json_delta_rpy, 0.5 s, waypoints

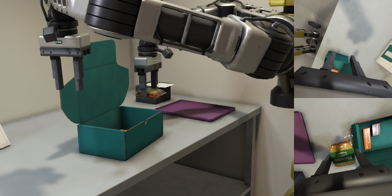R 514 -125 130, -1 0 -100, -7 100 0, 69. L 486 290 230, 2 -6 -100, 99 17 1, 44. Base. Camera -148 971 406, 51 -83 -23, -86 -52 -3

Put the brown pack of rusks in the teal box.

{"right": {"position": {"x": -0.4, "y": 201.4, "z": -3.7}, "rotation": {"roll": 0.2, "pitch": -0.2, "yaw": 0.3}, "grip": 0.62}, "left": {"position": {"x": -0.1, "y": -0.3, "z": 0.2}}, "base": {"forward": 0.1, "left": 0.0, "turn_left": 0.0}}
